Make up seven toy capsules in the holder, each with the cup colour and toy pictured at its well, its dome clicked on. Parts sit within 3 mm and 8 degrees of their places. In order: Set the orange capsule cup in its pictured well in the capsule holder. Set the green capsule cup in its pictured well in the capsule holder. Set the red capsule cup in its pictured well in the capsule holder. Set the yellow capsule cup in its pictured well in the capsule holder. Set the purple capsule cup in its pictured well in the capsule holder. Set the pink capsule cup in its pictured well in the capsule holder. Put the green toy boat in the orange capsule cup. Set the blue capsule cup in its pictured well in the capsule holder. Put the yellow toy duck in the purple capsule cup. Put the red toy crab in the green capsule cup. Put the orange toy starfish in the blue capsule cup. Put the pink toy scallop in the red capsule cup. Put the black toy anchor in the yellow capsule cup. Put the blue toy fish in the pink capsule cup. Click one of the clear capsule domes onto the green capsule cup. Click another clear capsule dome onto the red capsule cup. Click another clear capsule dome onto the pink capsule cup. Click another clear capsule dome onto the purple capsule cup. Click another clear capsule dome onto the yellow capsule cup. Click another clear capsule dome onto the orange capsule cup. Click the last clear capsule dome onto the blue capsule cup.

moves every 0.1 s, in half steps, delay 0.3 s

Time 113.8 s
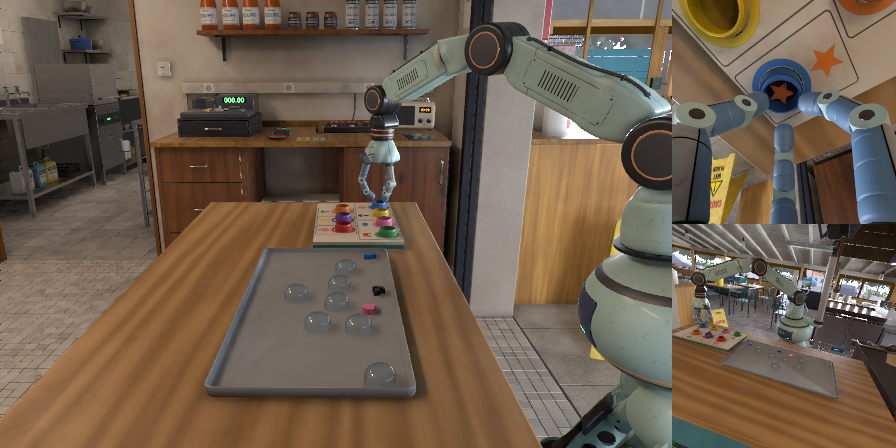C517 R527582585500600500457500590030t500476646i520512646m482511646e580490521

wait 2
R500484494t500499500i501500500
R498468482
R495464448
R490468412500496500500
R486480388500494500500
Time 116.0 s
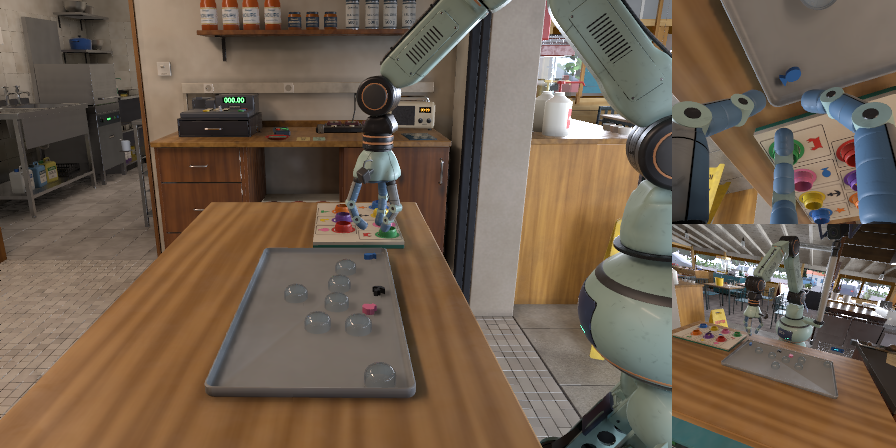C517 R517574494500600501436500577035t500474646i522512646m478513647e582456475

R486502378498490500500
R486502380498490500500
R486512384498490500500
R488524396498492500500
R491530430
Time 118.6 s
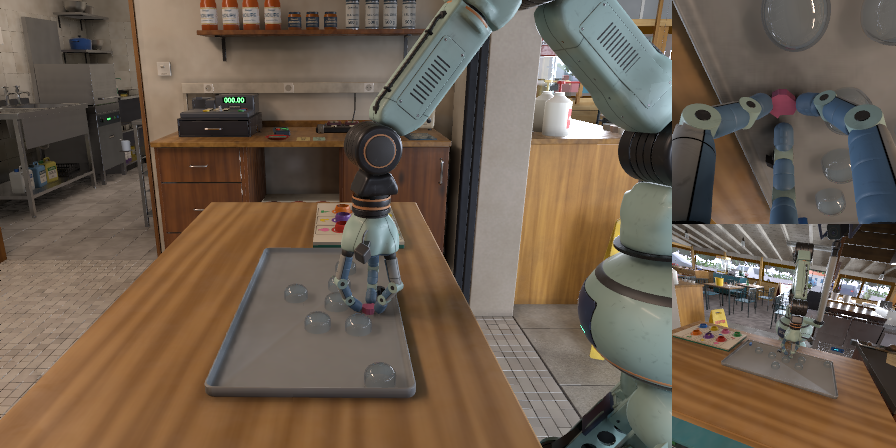C517 R511590438500600500425500566022t500481647i517510647m484509647e570464452

Ri499499500
Rt500501500
R500496500
R500482500
R500464504
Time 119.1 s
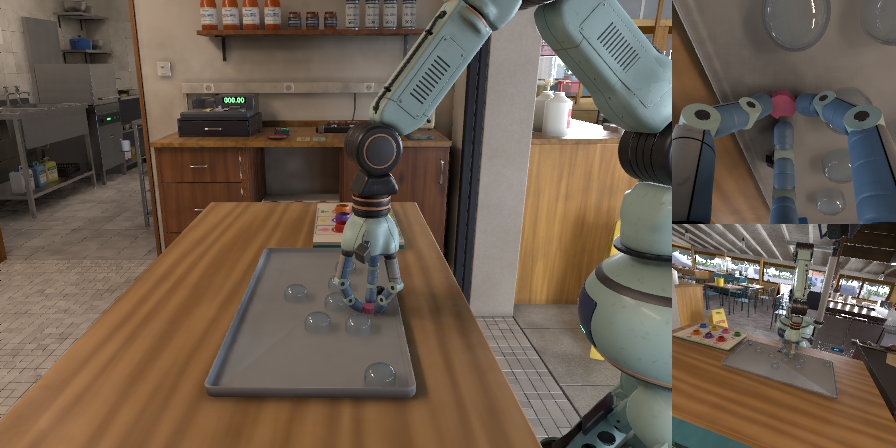C517 R511590438500600500425500566020t500481646i517510646m486508646e570464452

R498442518500494500500
R495428540500484500500
R491444572500462500500
R490472600500440500500i498499499
R488490612502422500500
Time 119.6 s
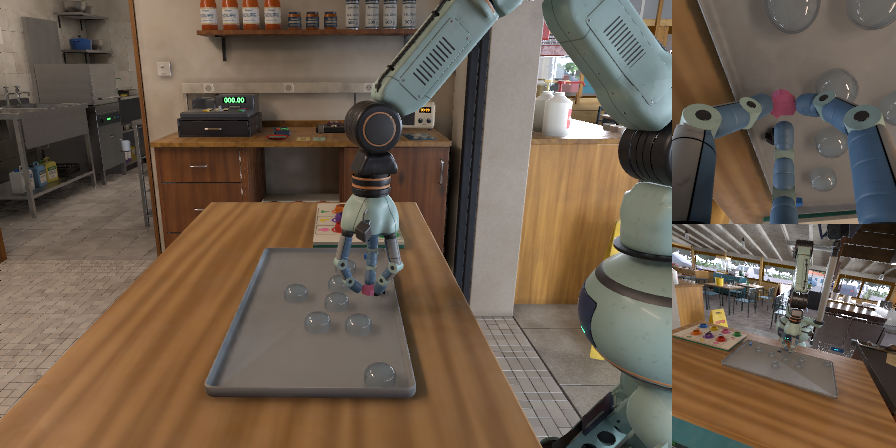C517 R510580441500600500423500564020t500481647i517510647m486508646e574461454

R488498614502410500500
R488500614502406500500
R486500616502404500500i499498500
R486500614502404500500
R488500616502404500500
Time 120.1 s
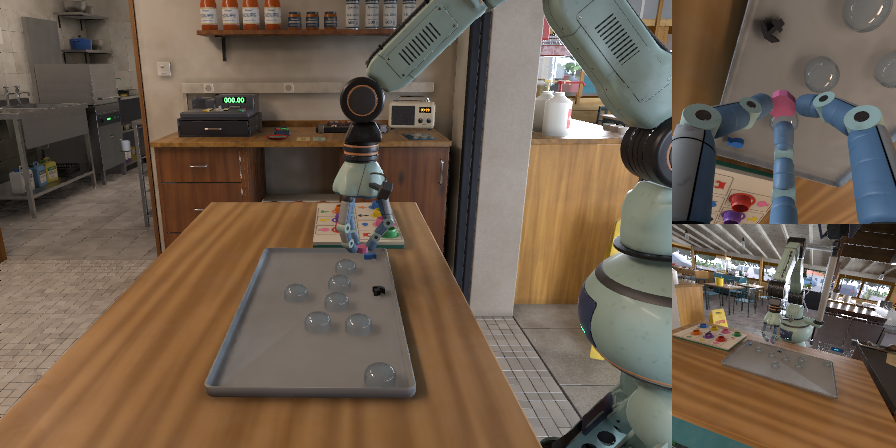C517 R507574472500600499400500494020t500481647i516510646m486508646e577459467

R488500614504406500500
R488500614504404502500
R488500614502404502500
R486502614502406500500
R488510612502410500500
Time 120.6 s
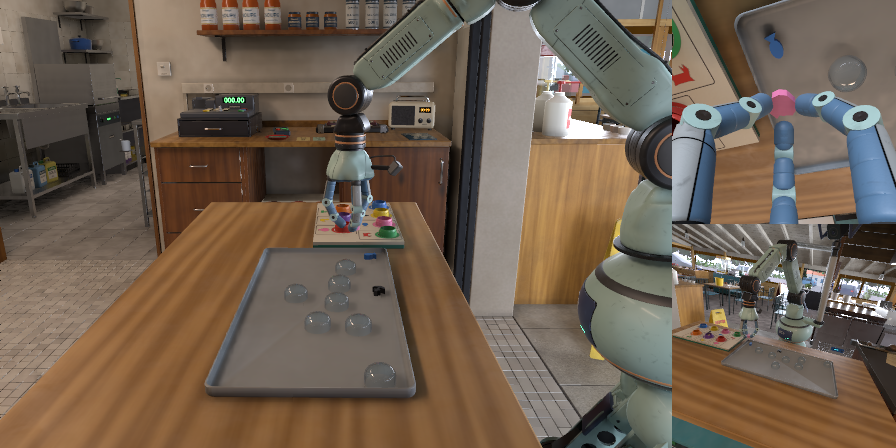C517 R504574503500600500442500418020t500481647i516510647m486508646e573464480

R490518602502418500500
R493526570502438502500
R495530536502462502500
R498522512502482500500
R498510502
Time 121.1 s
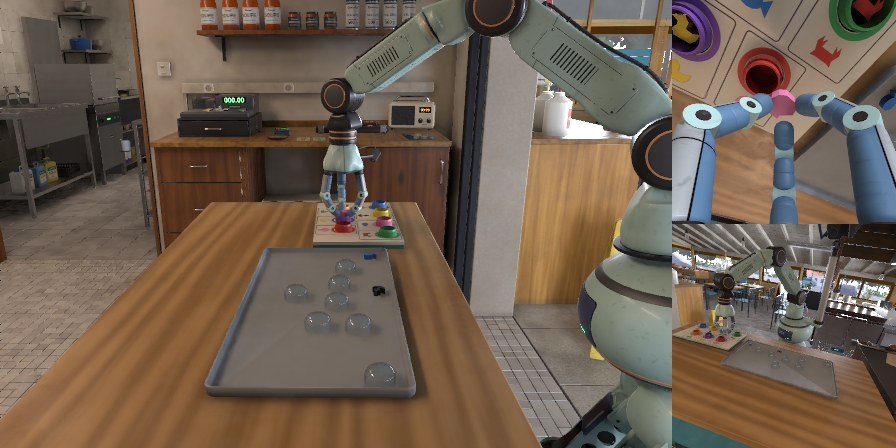C517 R501578530500600499515499401020t500481647i516510647m486508646e569475494

hold
hold
hold
R500504498
R500508498500498500500
R500508500i500499500
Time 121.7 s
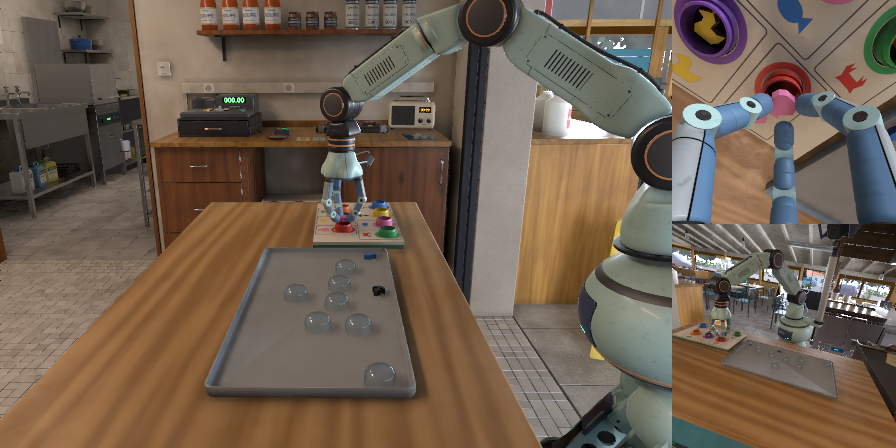C517 R500581532501600500523500403020t500481647i516510647m486508646e568478495

Rt500499500i501501500m499501500
Rt500496500i503502500m497502500
Rt500494500i505503500m495503500
Rt500496500i504502500m495503500
Rm496502501
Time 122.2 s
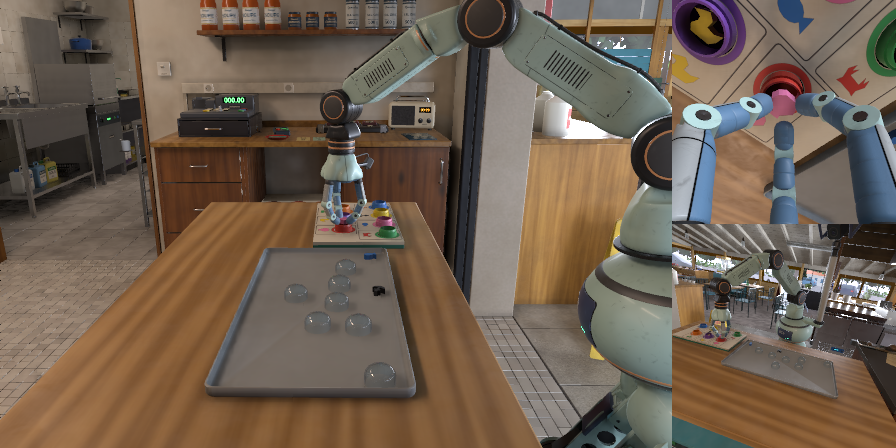C517 R500582532500600500524500403021t500480647i517510647m486508646e568478495

Rm497502501
hold
hold
R500484496
R502470486500504500500t500501500i499499500m500499500
R507466462500516500500i498498499m501499500
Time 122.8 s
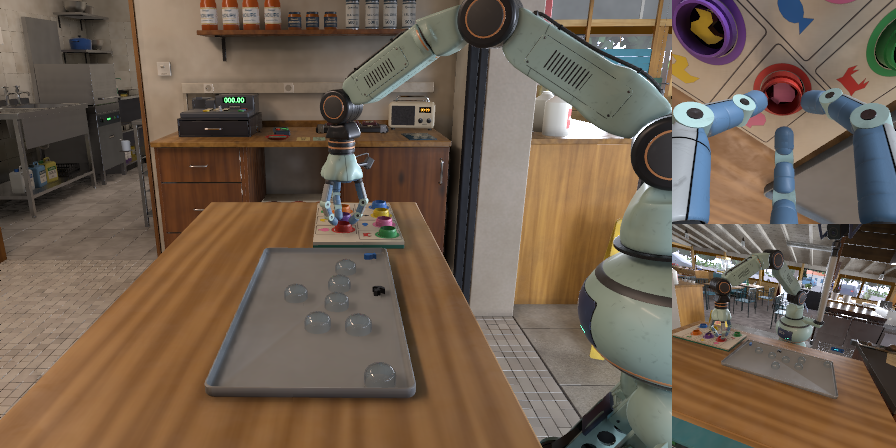C517 R500582532500600500524500403032t500476647i521513647m480512646e568478495

R511470438500532500500i499499500m500499500
R510480422500554500500t500501500i498499500m501499500
R512492416500572500500i499500500m500501500
R512498416498582500500t500501500i499499500m501500500
R512500416498588500500t500501500
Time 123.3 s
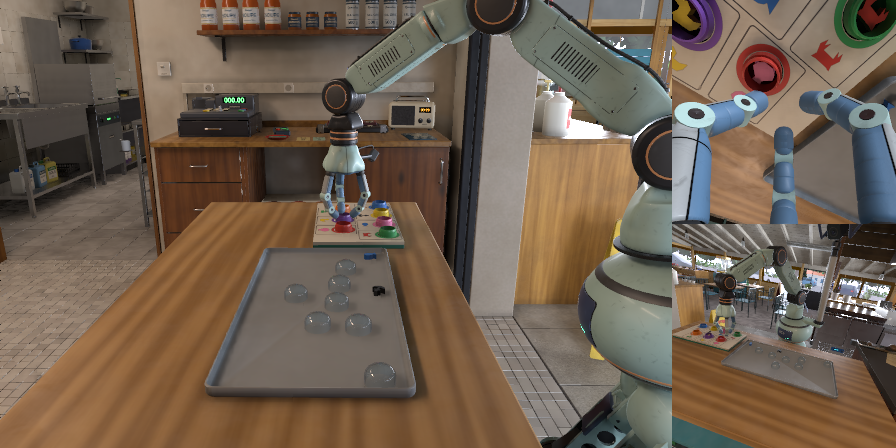C517 R502575522500600500506500400030t500476647i520512647m480511646e572469488

R512500418498588500500
R512500416498588500500
R512500416498588500500
R512500418498588498500
R512500418498590500500
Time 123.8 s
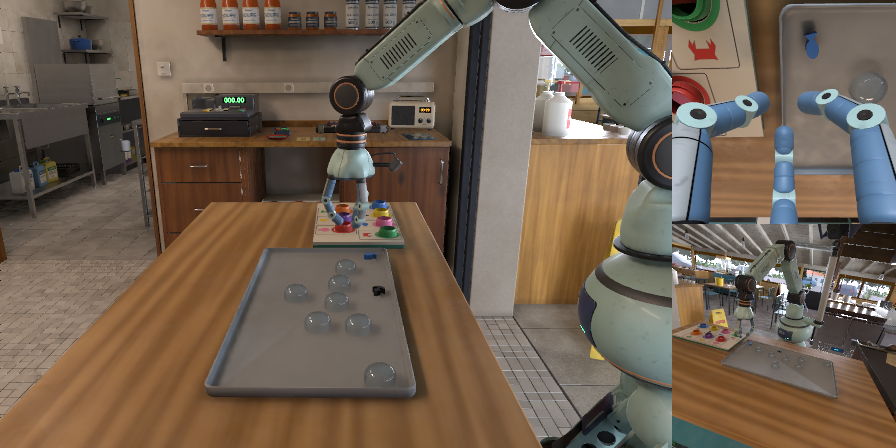C517 R505575501500600501440500420028t500478647i519511647m481511646e575463479

R512502418498590500500
R512500416498590500500
R512500416498588500500
R514502418498588500500
R512504418498588500500
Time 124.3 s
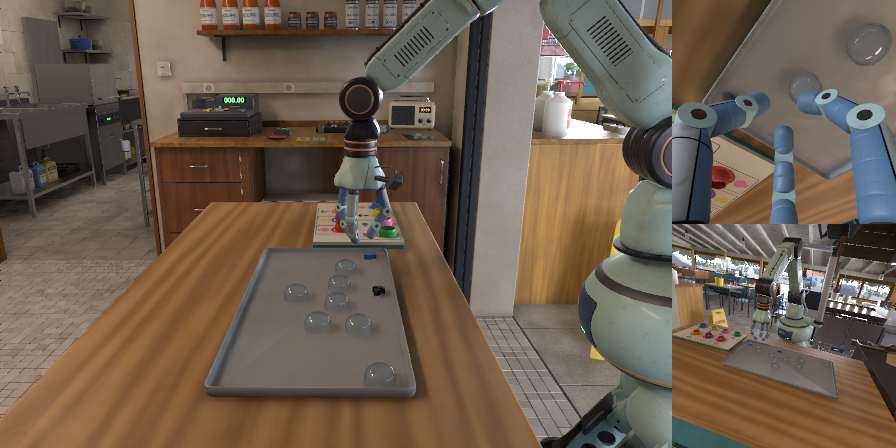C517 R509575476500600501400500499028t500478647i519511647m481511646e578458468

R512512420498580500500
R511522426498570500500
R507528448498550500500
R503528474498532500500
R502522492
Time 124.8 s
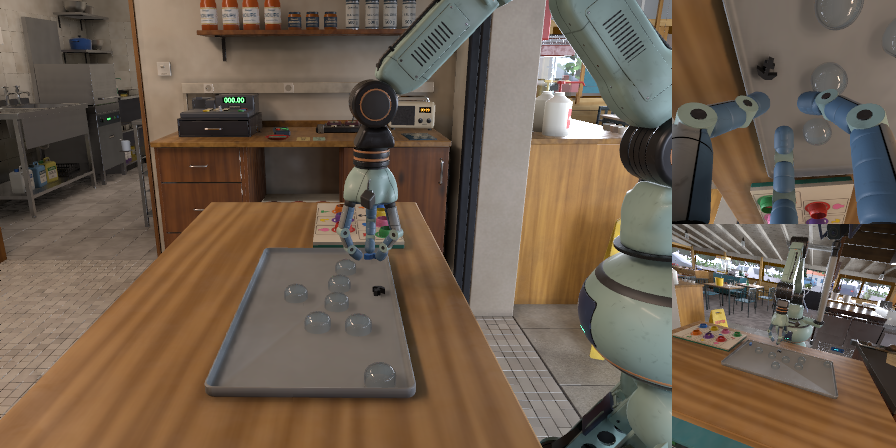C517 R512576456500600501424499565028t500478647i519511647m481511646e579457461

R502512498
hold
R500500500
hold
hold
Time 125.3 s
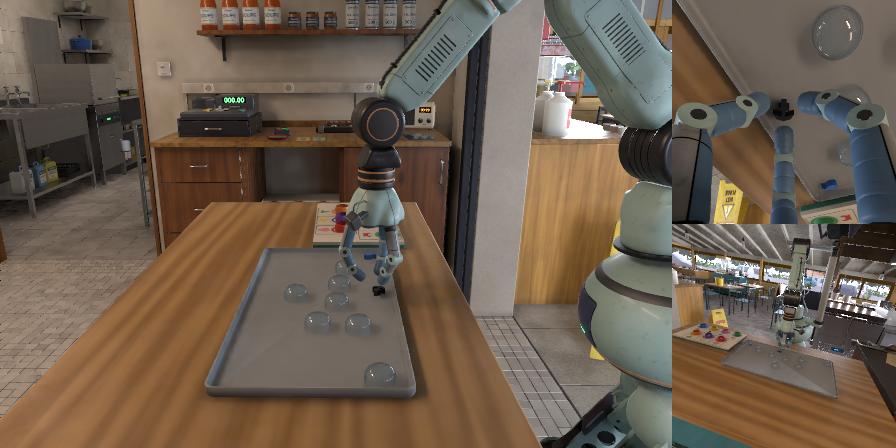C517 R513582448500600500444500583028t500478647i519511647m481511646e576459457

R502520502
R502536504
R502532504
R500518502
hold
hold
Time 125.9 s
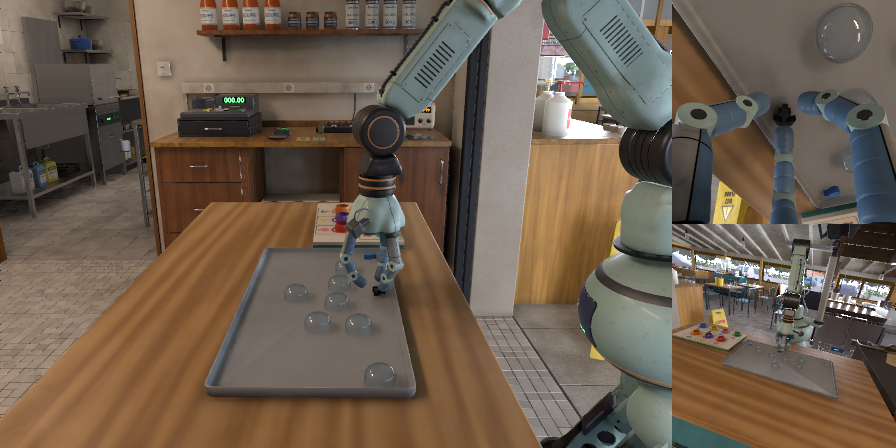C517 R514587449500600500444500583028t500478647i519511647m481511646e573461458

R500502498
R498502494
R496502490m499500501
R492502484
R492502478
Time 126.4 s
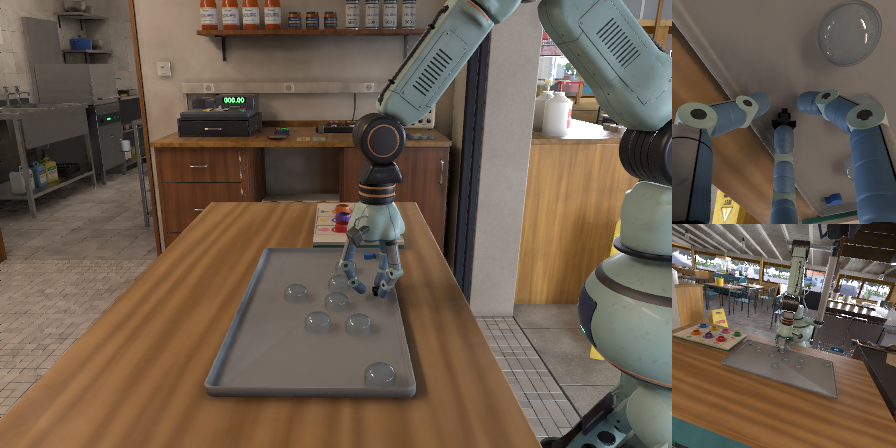C517 R514588449500600500444500583027t500478647i519511647m482511646e573462457

R492502480m499501501
R494502484
hold
R498502496
hold
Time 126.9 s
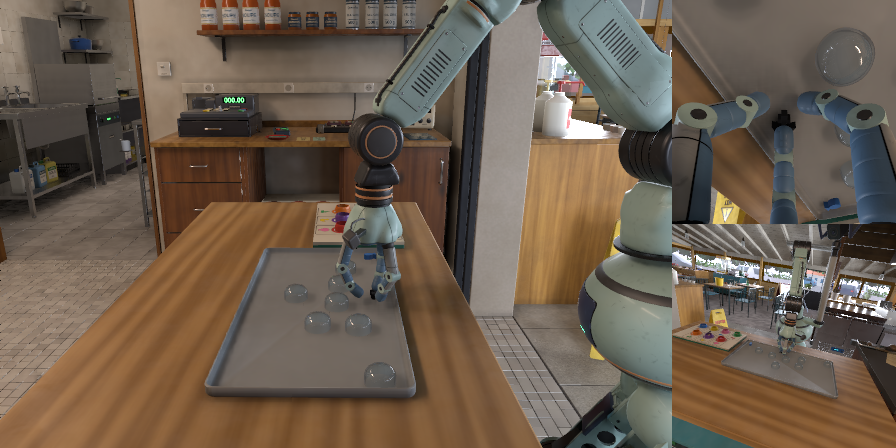C517 R512588445500600500444500583028t500478647i519511647m481511646e572463455

Rm500500501
R500500500
R500494500
R500486500
R500478500
R500476502500498500500t500497500i503502500m498501499
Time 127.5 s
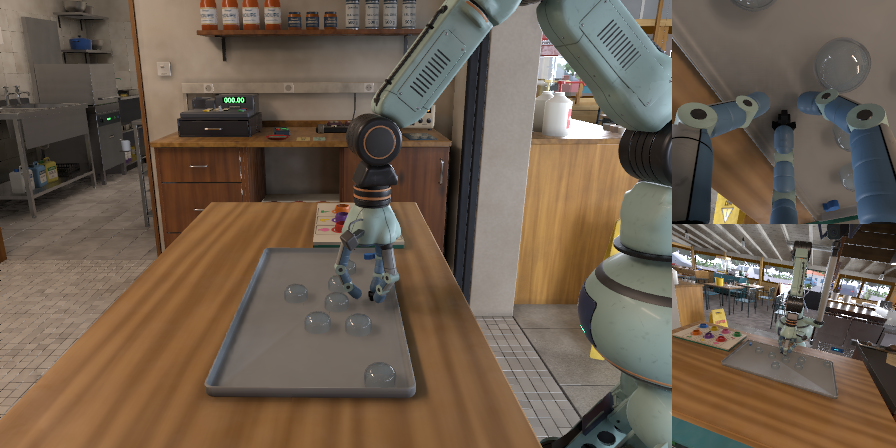C517 R512588444500600500444500583028t500478647i519511647m481511647e572462455

R500482504500478500500t500494500i505503500m495503499
R500490506500452500500
R500492506500428500500t500497500m497502500
R500494508500412500500
R500496510500406500500
